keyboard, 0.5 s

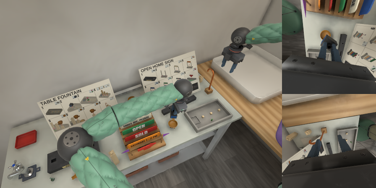R 479 674 767, 0 100 0, 44 0 -90, 56. L 131 759 523, -9 99 8, -29 -11 95, 16. Camera 924, -6 75 66, 100 8 0

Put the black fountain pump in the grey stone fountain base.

R> a4 r3 w25 e20 L> d102 f31 w16 i1 q20 j2 x15
